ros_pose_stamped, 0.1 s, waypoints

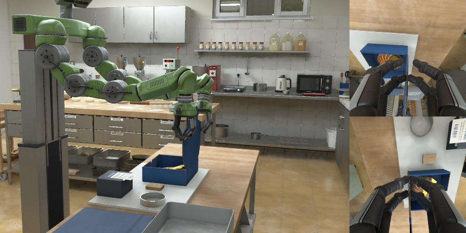R 673 -144 239, 1 0 -100, -100 5 -1, 0, tips 18 -3 145, 18 9 145, -18 9 145, -18 -4 146. L 674 172 212, 2 -41 -91, 100 4 1, 20, tips 18 18 147, 18 -18 146, -18 -8 143, -18 6 143. Base. Camera 1080 -1699 591, -27 95 -16, 96 28 1
right_pose: {position: {x: 0.6732, y: -0.1436, z: 0.2390}, orientation: {x: -0.689, y: 0.724, z: -0.003, w: 0.001}}
right_gripper: {position: 0.0000}
right_thumb: {thumb_x: 0.0184, thumb_y: -0.0034, thumb_z: 0.1454}
right_index: {index_x: 0.0184, index_y: 0.0088, index_z: 0.1455}
right_middle: {middle_x: -0.0184, middle_y: 0.0086, middle_z: 0.1454}
right_ring: {ring_x: -0.0184, ring_y: -0.0037, ring_z: 0.1456}
left_pose: {position: {x: 0.6740, y: 0.1722, z: 0.2116}, orientation: {x: 0.678, y: 0.705, z: -0.142, w: 0.154}}
left_gripper: {position: 0.0196}
left_thumb: {thumb_x: 0.0184, thumb_y: 0.0178, thumb_z: 0.1469}
left_index: {index_x: 0.0184, index_y: -0.0178, index_z: 0.1461}
left_middle: {middle_x: -0.0184, middle_y: -0.0075, middle_z: 0.1435}
left_ring: {ring_x: -0.0184, ring_y: 0.0063, ring_z: 0.1429}
base: {forward: 0.0000, left: 0.0000, turn_left: 0.000}

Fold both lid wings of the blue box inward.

right_pose: {position: {x: 0.6585, y: -0.1421, z: 0.2391}, orientation: {x: -0.618, y: 0.786, z: -0.013, w: 0.017}}
right_gripper: {position: 0.0003}
right_thumb: {thumb_x: 0.0184, thumb_y: 0.0235, thumb_z: 0.1273}
right_index: {index_x: 0.0184, index_y: -0.0283, index_z: 0.1195}
right_middle: {middle_x: -0.0184, middle_y: -0.0291, middle_z: 0.1184}
right_ring: {ring_x: -0.0184, ring_y: 0.0333, ring_z: 0.1175}
left_pose: {position: {x: 0.6543, y: 0.1700, z: 0.2110}, orientation: {x: 0.612, y: 0.761, z: -0.115, w: 0.181}}
left_gripper: {position: 0.0197}
left_thumb: {thumb_x: 0.0184, thumb_y: 0.0182, thumb_z: 0.1460}
left_index: {index_x: 0.0184, index_y: -0.0182, index_z: 0.1462}
left_middle: {middle_x: -0.0184, middle_y: 0.0068, middle_z: 0.1359}
left_ring: {ring_x: -0.0184, ring_y: -0.0078, ring_z: 0.1354}
base: {forward: 0.0004, left: 0.0006, turn_left: 0.000}
